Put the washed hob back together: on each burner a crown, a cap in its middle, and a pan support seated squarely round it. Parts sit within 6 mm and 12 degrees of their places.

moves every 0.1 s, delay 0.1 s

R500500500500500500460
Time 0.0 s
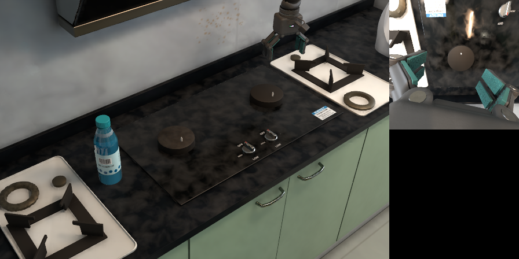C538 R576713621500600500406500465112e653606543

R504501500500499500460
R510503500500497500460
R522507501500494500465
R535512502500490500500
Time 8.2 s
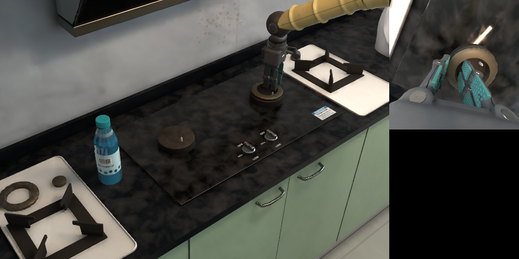C538 R571748630500600500448500415030e652631563

hold
R500500500500500500513
hold
hold
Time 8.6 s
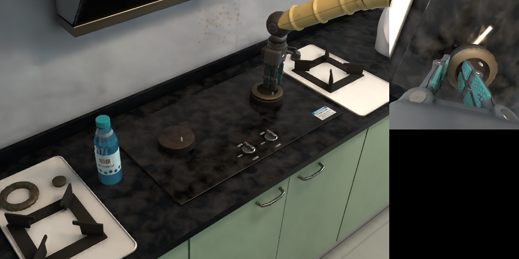C538 R571748630500600500448500415041e652631563

hold
hold
hold
R500493500500500500514
R501486501
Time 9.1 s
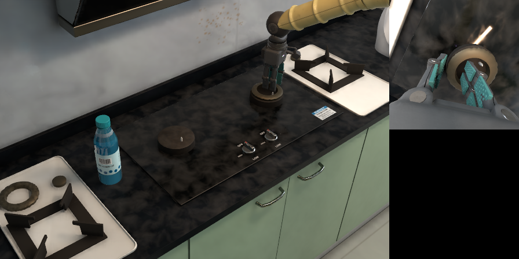C538 R571747630500600500448500415054e652631563

R504480507501500502500
R508478516503500504500
R514483528504500507500
R519490537506500509500
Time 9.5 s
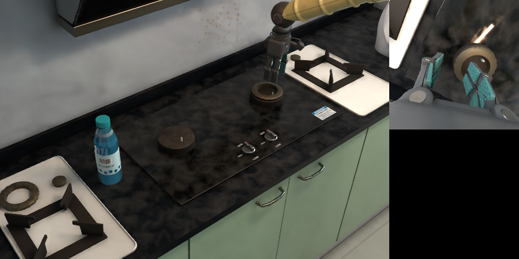C538 R574739637494600504448500415057e658626564

R522496543507500511500
R522497545507500511500
R522497546507500511500
R522497546507500512500
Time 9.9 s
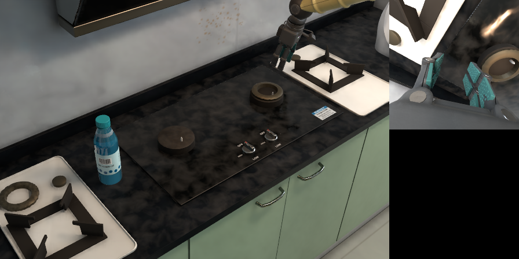C538 R583737657478597513448500414057e672628572

R523498545508501512500
R523498545508501511500
R522499544507500510500
R522503544506500509500
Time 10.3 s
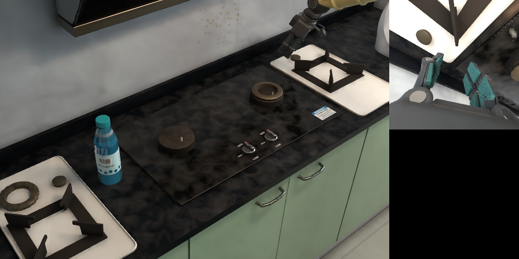C538 R593736677463590523448500415057e686635581

R520508541504500506500
R518512536502500503500
R512511525
R508508516501500501500
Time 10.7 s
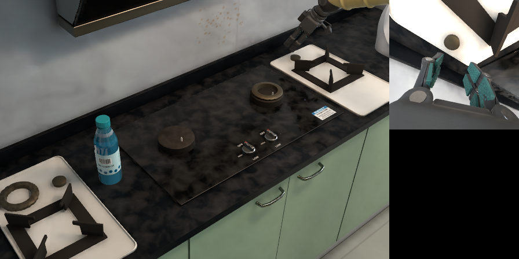C538 R600740692458587525448500415057e692647587

R503503507
hold
hold
R500500499
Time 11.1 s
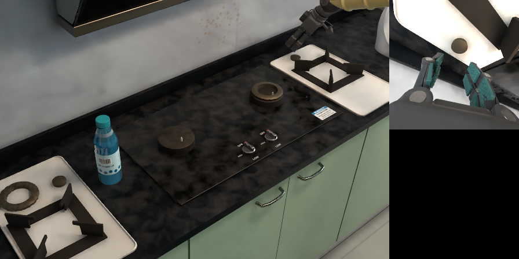C538 R601741694457587526448500415057e692649588

hold
hold
R499504499
R499510499
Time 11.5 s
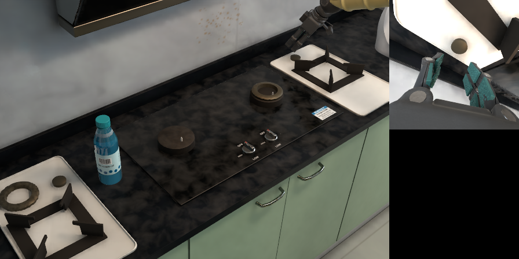C538 R601742694457587526448500415057e692649588

R500519500
R500525500
R500522500
R500514500
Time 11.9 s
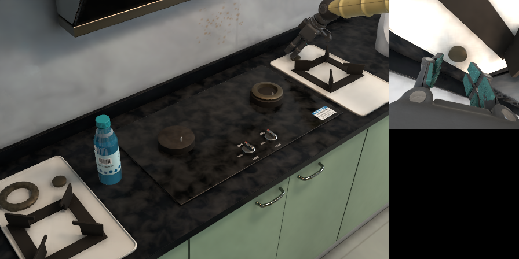C538 R601751694457587526448500415057e692655590

R500506499
hold
hold
R500499500500500500470
hold
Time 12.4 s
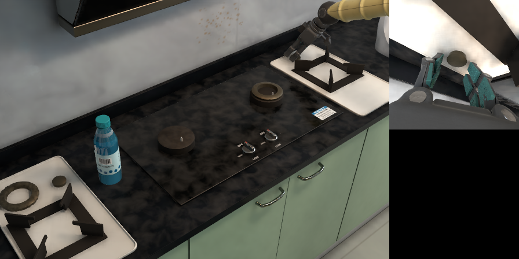C538 R601753694457587526448500415057e692655590

hold
hold
hold
hold
hold
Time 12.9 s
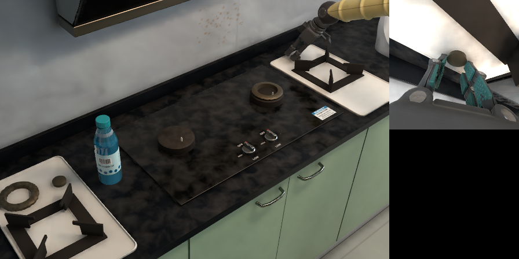C538 R601753694457587526448500415040e692655590

R499500499
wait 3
R499494499
R498486498e503492498
R496473493e503481495
R493465486e502471491
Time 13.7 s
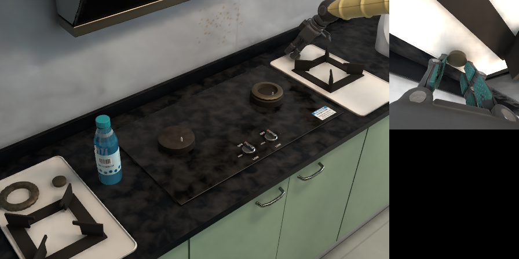C538 R600747693457587526448500415040e692651589

R487464477e500465487
R482471468e497465485
R478482462500499499500
R477491458500498500500
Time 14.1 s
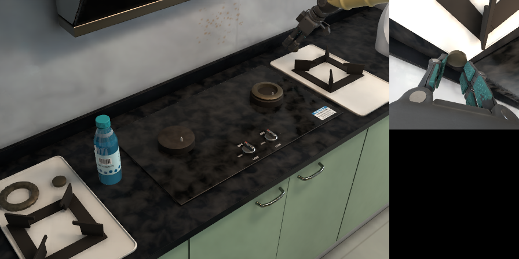C538 R593735680457586526448501414040e691636582

R476496456499498500500
R476498455499497500500
R475500455
R474500454499498500500
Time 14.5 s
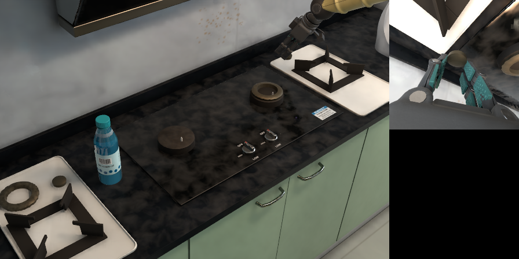C538 R583734660456586525451500413040e686625575

R475499454500497500500
R475499455
R476500455499498500500
R475502455499498500500
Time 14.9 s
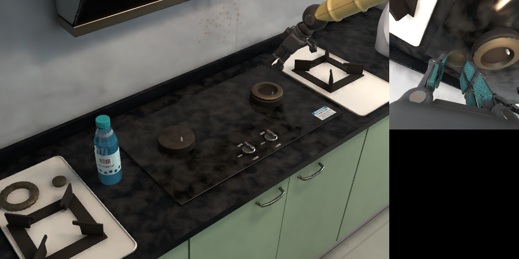C538 R573734640455586523454500411040e678616567

R477507458500498500500
R480510463
R485510473
R491507484
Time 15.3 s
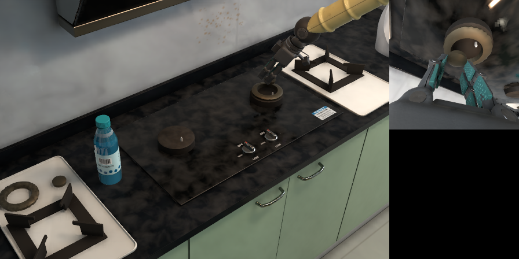C538 R564738624455586523455500411040e668612559

R497503493
R499500498
hold
hold
R500503500
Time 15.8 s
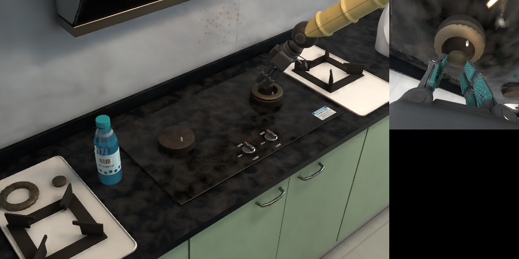C538 R563739622455586523455500411040e667612559

R501507500
R500512500
R500514500
R500512500
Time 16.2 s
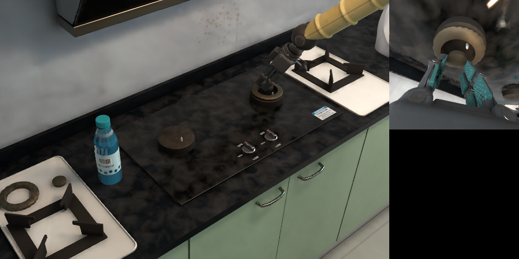C538 R563743622455586523455500411040e666615560

R501508499
hold
hold
R499499500
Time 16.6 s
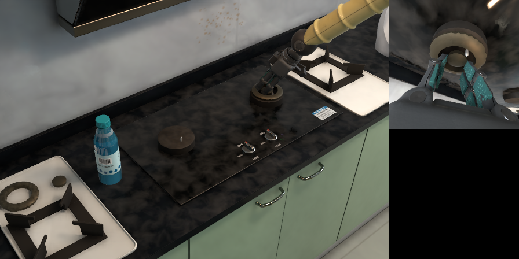C538 R564746622455586523455500411040e665616561

hold
R500500500500500500510
R500500500500500500505
hold
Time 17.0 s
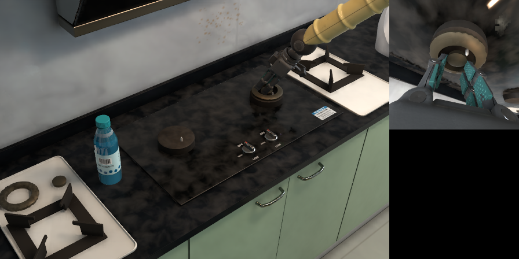C538 R563746623455586523455500411048e665616561

hold
hold
hold
R501492500
R502485502499499499500
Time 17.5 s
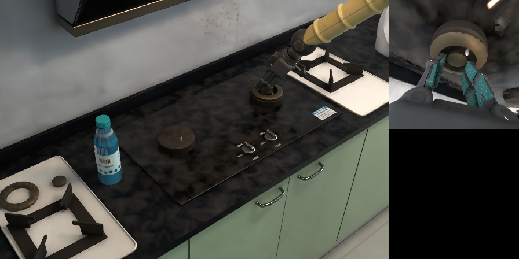C538 R563746623455587522455500411045e666615560

R509480508499498497500
R519481517498497496500
R528487527497496494500
R536495535496494492500
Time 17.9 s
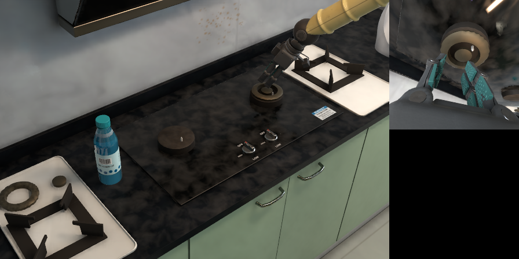C538 R569737628458589519458500409045e674614564

R539499538495493490500
R539499538496494490500
R539499538497494490500
R540499538497493490500
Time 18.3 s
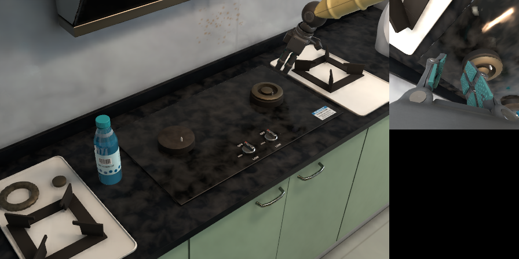C538 R586736645470595510467500405045e684622573

R540500539497494490500
R539500539497494490500
R539499538497493490500e505524514
R540499538498493490500e502525514
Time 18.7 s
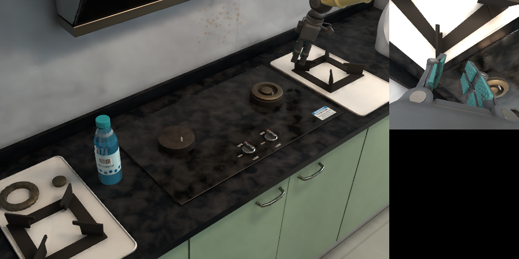C538 R603736662484599503477499403045e687632580

R540500539499494490500e498526513
R538501538499495490500e496528512
R536503536500496492500
R534505534500497495500
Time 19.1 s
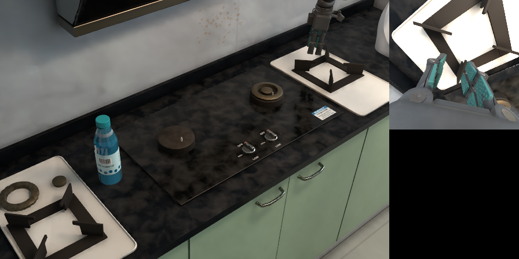C538 R620736679497600500486499401045e687644585

R526505526
R516504516
R506502507
hold
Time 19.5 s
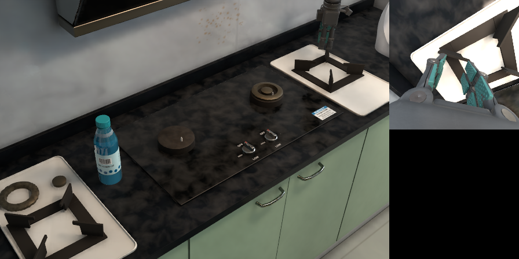C538 R630738689500600499488499401045e688651588

hold
hold
R500501500500500500540
R500503500500500500540
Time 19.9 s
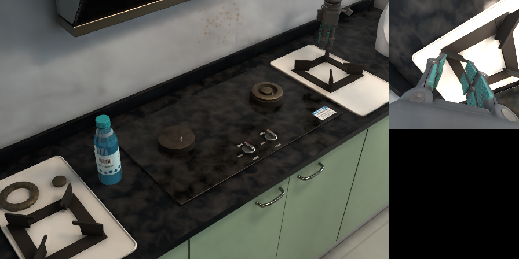C538 R630738689500600500488500401045e688651588

R499507499500500500540
R499510499500500500529
R500512500
R500513500
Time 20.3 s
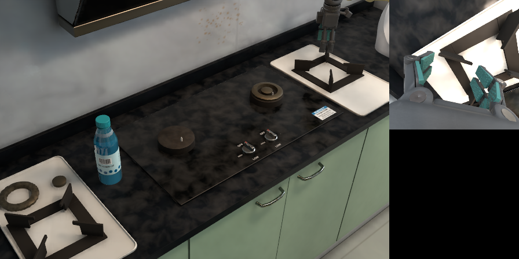C538 R630742689500600499488499401100e687653589

R500513500
R499511499
R499508499
R500504500
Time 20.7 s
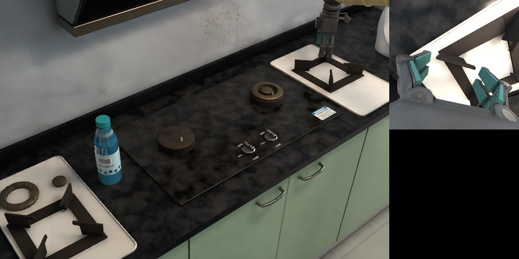C538 R630747689500600499488499401100e687655589

R500502500
hold
hold
hold
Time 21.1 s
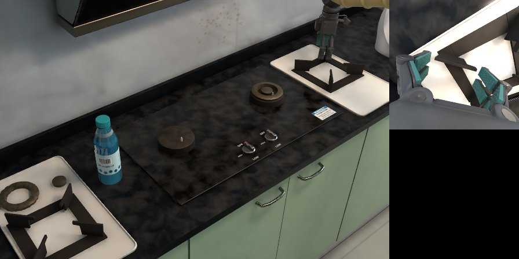C538 R630748689500600500488500401100e687656589

R500499500501500500460
R500499500501500500460
R500499500500500500460
R500500499500500500460
R500500499500500500490
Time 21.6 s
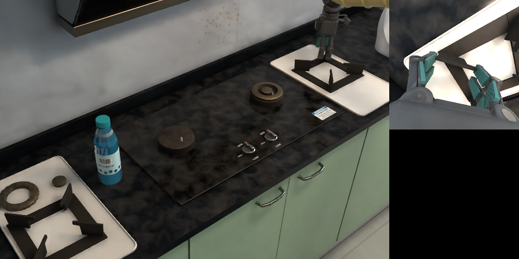C538 R630748689500600500488500401081e687655589

R500500499500500500490
R499500499500500500490
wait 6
R500497499501500500500
R500494498503500500500
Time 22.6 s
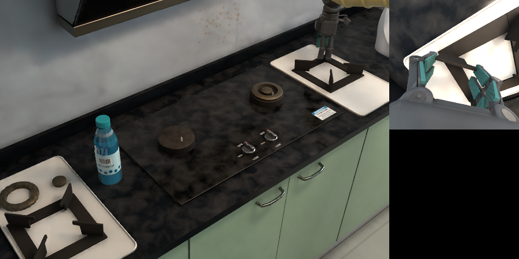C538 R630748689500600500488500401081e687655589

R499487496506500499500
R499479494510500498500
R497471491513500497500
R497467488516500497500
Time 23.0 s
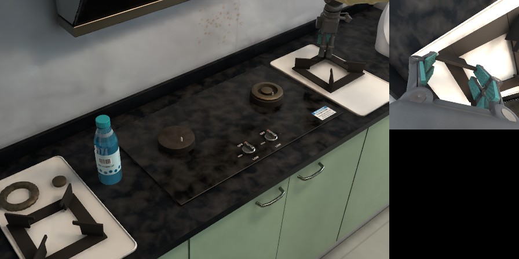C538 R629741687502599514488514402082e689641584

R497464484517500497500
R497462481518500497500e492442464
R497460479517500497500e486446461
R497459479514500497500
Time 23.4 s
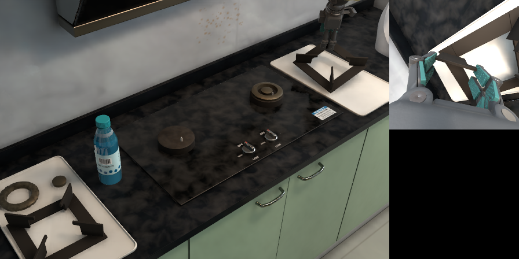C538 R628727680504591540488541409082e685616569

R494459480511500497500
R489460481508500498500
R482465480504500499500
R476470479501500499500
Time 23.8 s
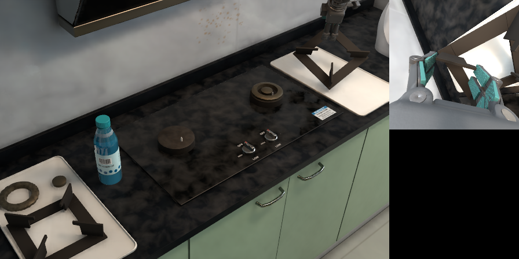C538 R624711672506584553489554416081e676601553

R468478476500500499500
R461484473
R456490470
R454493469
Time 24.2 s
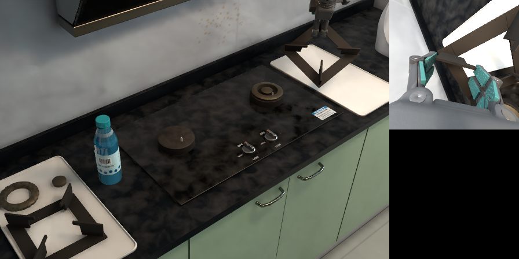C538 R608705660507584554489555417081e666598544

R453495468
R453495468499499500500e478502486
R453494468e481504489
R454494469e487505495
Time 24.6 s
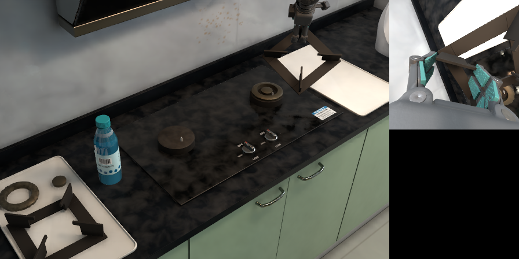C538 R588704646507584554490555417081e655599536

R455496470e493506503
R458500471e493508506
R464504475498499500500e495510510
R471508479e499512515
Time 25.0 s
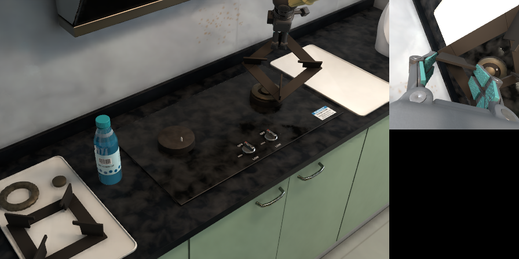C538 R570705634507584554490555417081e650602536

R479509486e502512516
R487510491e499510511
R493508494e498506506
R497506496e499504504
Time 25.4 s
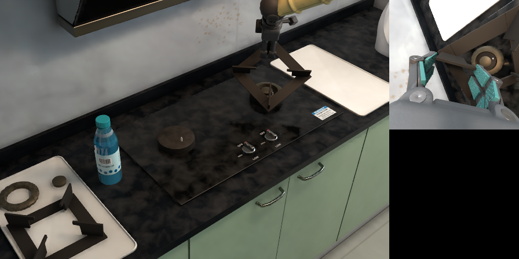C538 R563710630506584554490555417081e649606540

R500502498e501503504
hold
R501497499
R501497498498500500500
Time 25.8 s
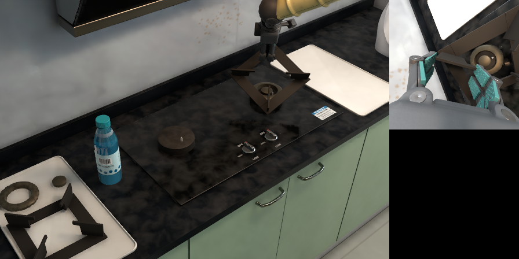C538 R563711630506584554490554417081e649607540

R500498498
R500502499497500500500
R500508501496500500500
R500516505494500500500
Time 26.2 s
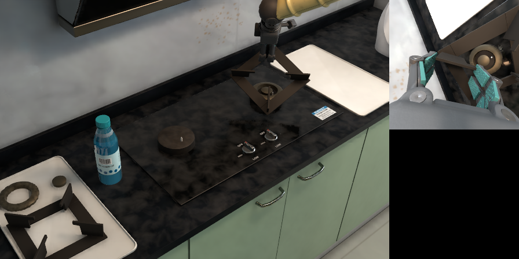C538 R563713630506585552490552415081e649608542

R500524509491500501500
R501528514487500502500
R503529518484500502500
R503530519482500502500
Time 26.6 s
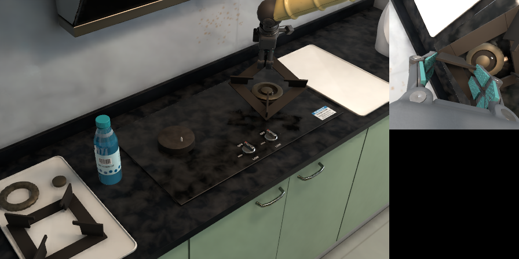C538 R563725636505593536490536407082e653621557

R503532518482500503500e514549542
R502531516483501503500e511549535
R503530514484501503500e506548528
R502526510487501502500e503542520
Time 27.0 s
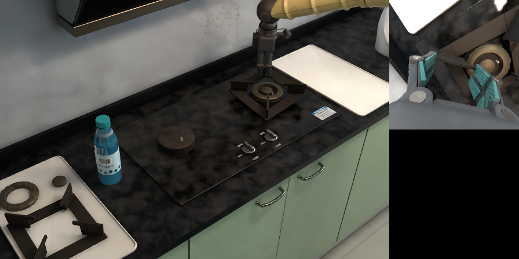C538 R564739643502600509489509401082e657643572

R501521506489500502500
R500512503493500501500
R500505501
R499500500500501500500
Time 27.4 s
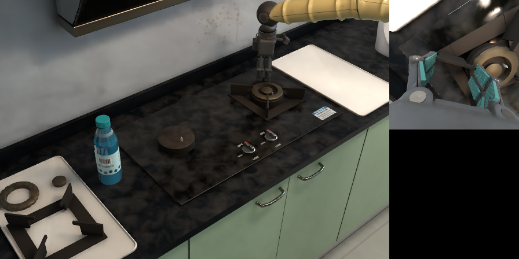C538 R564746645500600497489497401082e657654577

hold
hold
R500500499501500500514
R500499499
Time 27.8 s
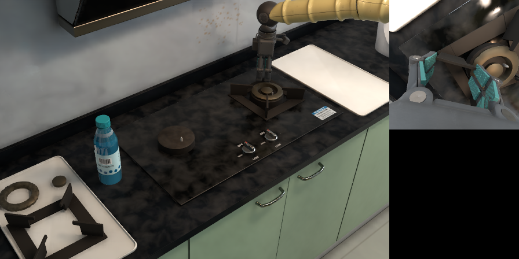C538 R564746645500600498489498401085e657654577

hold
hold
R500500500
hold
hold
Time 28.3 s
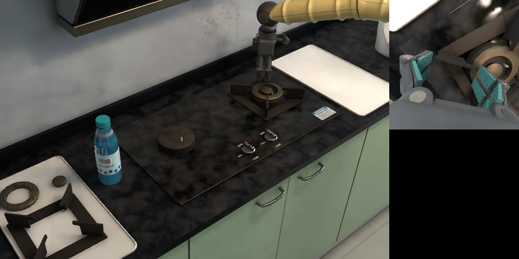C538 R564746645500600498488498401096e657654577

hold
R503495498500501500500
R507489496500503500500
R518484489500507500500
R530484482500512500500
